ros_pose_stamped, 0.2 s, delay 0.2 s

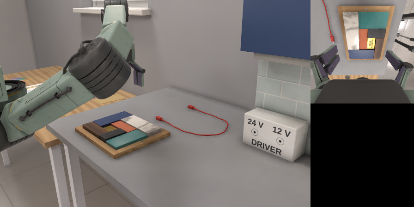R 585 -16 157, 0 0 -100, -100 2 0, 120. Base. Camera 81 -798 442, 59 73 -34, 76 -64 -4
pose: {position: {x: 0.5846, y: -0.0157, z: 0.1572}, orientation: {x: -0.701, y: 0.713, z: 0.001, w: 0.001}}
gripper: {position: 0.1200}
base: {forward: 0.0000, left: 0.0000, turn_left: 0.000}

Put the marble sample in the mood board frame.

finished: true
